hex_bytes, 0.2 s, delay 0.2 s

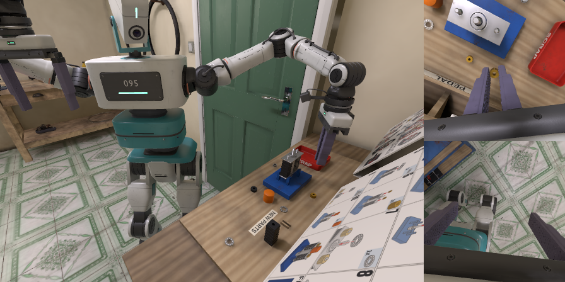R -446 151 504, 0 100 0, -100 0 6, 128. L 339 350 512, -1 100 0, 25 0 97, 16. Camera 1309, -1 48 88, 100 2 0

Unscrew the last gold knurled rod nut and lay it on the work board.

8008008008008008000007BB8439938107FFA5DFF0
